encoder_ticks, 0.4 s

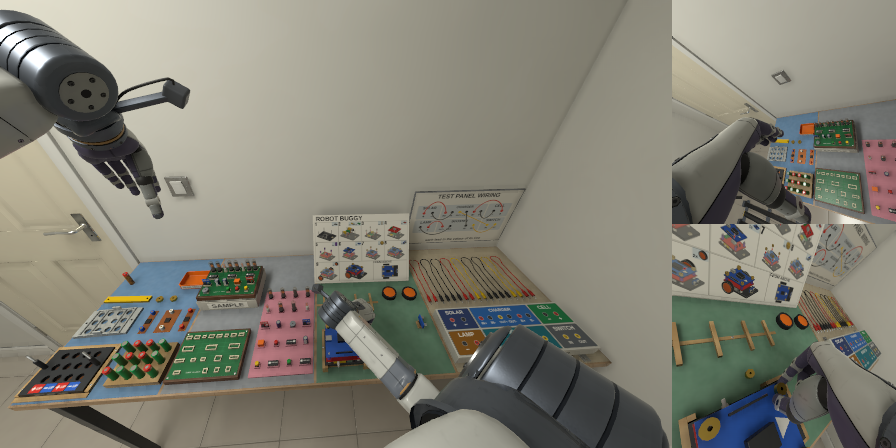R joints -2 13 -5 108 -24 -103 84, 417 -361 91, 0 0 -100, 10 -99 0, 4, tips 13 33 124, 15 60 126, 6 44 65, -9 40 58, -21 40 52. L joints 107 12 -74 78 68 -96 61, 614 -7 589, 0 0 -100, -100 0 0, 96, tips 15 12 123, 21 -106 124, 4 -106 125, -13 -107 122, -28 -104 102. Torso joints 858. Base. Camera 121 -53 787, 65 -50 -57, -61 -80 0
2025,2201,1994,3274,1772,877,3001,4,13,33,124,15,60,126,6,44,65,-9,40,58,-21,40,52,3261,2187,1207,2931,2821,951,2746,96,15,12,123,21,-106,124,4,-106,125,-13,-107,122,-28,-104,102,858,0,0,2048

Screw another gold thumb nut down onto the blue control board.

1898,2410,1967,3369,2013,1170,2739,11,14,28,124,15,64,125,6,44,67,-9,40,59,-21,40,54,3259,2187,1206,2927,2821,953,2743,96,15,12,123,21,-106,124,4,-106,125,-13,-107,122,-28,-104,102,858,0,0,2048
